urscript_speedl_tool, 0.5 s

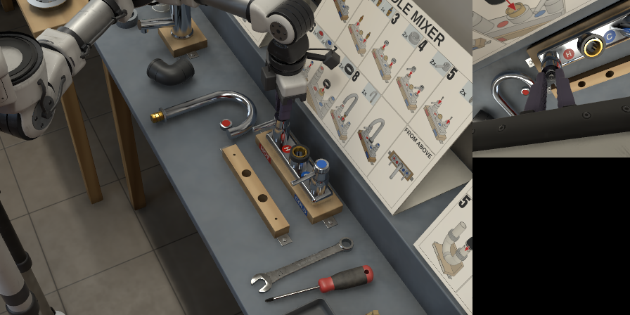R 95 980 931, -1 100 0, 26 0 -97, 15. Base. Camera 1108, 0 77 64, 100 0 0

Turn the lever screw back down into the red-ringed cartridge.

speedl(in_tool([-0.001, -0.001, 0.000, -0.01, 0.01, -2.24]), a=5)
rq_move(221)
set_base([0.000, 0.000, 0.000])
